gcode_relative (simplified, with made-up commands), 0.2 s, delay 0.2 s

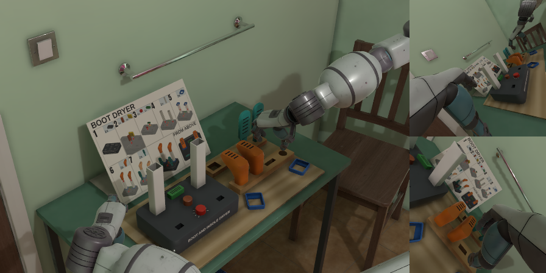R 659 -365 172, 0 -36 -93, 98 -18 7, 64, tips 22 16 153, 30 100 154, 6 100 154. L 867 247 213, 18 -38 -91, -38 82 -42, 119, tips 22 14 152, 30 -130 154, 6 -130 154. Base. Camera 271 1013 1183, 34 -74 -58, -91 -42 0

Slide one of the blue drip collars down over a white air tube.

T1 G91 G1 X-27.5 Y-30.9 Z-23.6 A-3.3 B0.3 C1.0 S64.5
